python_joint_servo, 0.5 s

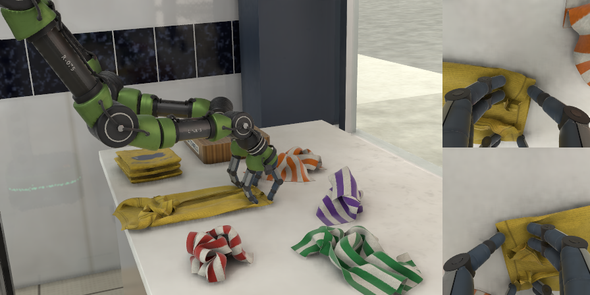R joints -12 22 63 -9 -46 -160, 655 -98 21, 0 6 -100, -100 4 0, 30, tips 0 -24 146, 12 23 147, -12 23 146. L joints -20 26 57 -16 -45 -149, 655 21 21, 0 -7 -100, 100 4 0, 30, tips 0 24 145, 12 -23 147, -12 -23 147. Torso joints 721. Base. Camera 137 -1485 644, 27 91 -30, 95 -30 -5
right.servo_j([-0.218, 0.384, 1.107, -0.159, -0.803, -2.794])
right.gripper.move(0.030)
right.move_thumb(0.000, -0.024, 0.146)
right.move_index(0.012, 0.023, 0.147)
right.move_middle(-0.012, 0.023, 0.146)
left.servo_j([-0.356, 0.458, 0.994, -0.278, -0.794, -2.597])
left.gripper.move(0.030)
left.move_thumb(0.000, 0.024, 0.145)
left.move_index(0.012, -0.023, 0.147)
left.move_middle(-0.012, -0.023, 0.147)
torso.move(0.721)
base.move(0.000, 0.000, 0.000)

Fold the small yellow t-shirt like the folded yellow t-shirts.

right.servo_j([-0.218, 0.390, 1.087, -0.162, -0.790, -2.791])
right.move_thumb(0.000, -0.024, 0.145)
right.move_index(0.012, 0.023, 0.146)
right.move_middle(-0.012, 0.022, 0.147)
left.servo_j([-0.355, 0.463, 0.974, -0.281, -0.779, -2.592])
left.gripper.move(0.031)
left.move_middle(-0.012, -0.023, 0.146)
